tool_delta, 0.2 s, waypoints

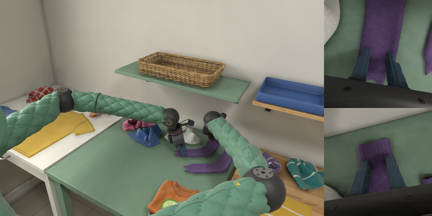R 311 740 1065, 27 85 46, 86 0 -51, 28. L 132 741 961, 39 92 2, 4 0 -100, 28. Base. Camera 1558, 1 46 89, 100 -3 0

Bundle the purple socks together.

R499501504500500500500 L500500503500500500500
